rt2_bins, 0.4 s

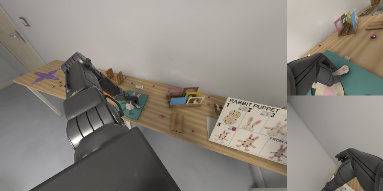R 541 -279 547, 75 63 -21, 65 -76 5, 81, tips 13 -10 103, 18 89 104, 3 90 105, -11 90 102, -24 88 86. L 327 522 30, 6 -23 -97, -97 -25 0, 4, tips 13 -29 104, 13 -52 105, 6 -37 53, -8 -36 47, -18 -35 43. Base. Head 56 46. Camera 97 68 669, 39 58 -72, 83 -56 0

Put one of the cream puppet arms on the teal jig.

0 128 128 128 128 128 128 0 128 128 128 128 128 128 128 128 128 128 128 128 128 128 128 126 128 127 128 128 128 255 128 128 128 128 128 128 128 128 128 128 128 128 128 128 128 128 128 128 128 128
